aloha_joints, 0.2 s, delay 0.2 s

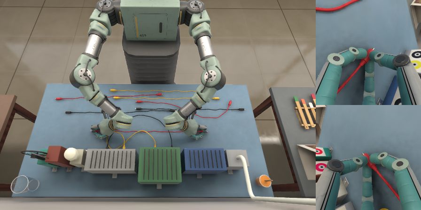R joints 85 16 -127 74 112 -119 15, 546 -312 17, 1 -78 -63, 0 63 -78, 8, tips 0 -10 145, 13 4 146, -12 4 146. L joints 84 15 -125 73 113 -123 17, 546 294 16, 0 78 -63, 0 63 78, 8, tips 0 10 145, 13 -4 145, -12 -4 146. Torso joints 381. Base. Camera 861 32 1007, -44 1 -90, 0 100 1
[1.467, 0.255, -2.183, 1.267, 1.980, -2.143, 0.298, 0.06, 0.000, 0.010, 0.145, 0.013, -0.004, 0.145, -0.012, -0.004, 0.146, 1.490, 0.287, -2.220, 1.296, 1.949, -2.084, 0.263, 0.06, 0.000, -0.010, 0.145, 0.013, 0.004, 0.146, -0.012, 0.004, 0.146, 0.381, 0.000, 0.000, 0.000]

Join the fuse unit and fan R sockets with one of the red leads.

[1.517, 0.261, -2.193, 1.314, 2.031, -2.169, 0.323, 0.00, 0.000, 0.006, 0.143, 0.002, -0.001, 0.141, -0.001, -0.001, 0.140, 1.536, 0.294, -2.226, 1.338, 1.994, -2.110, 0.283, 0.00, 0.000, -0.005, 0.142, 0.001, 0.000, 0.140, -0.001, 0.000, 0.140, 0.381, 0.000, 0.000, 0.000]
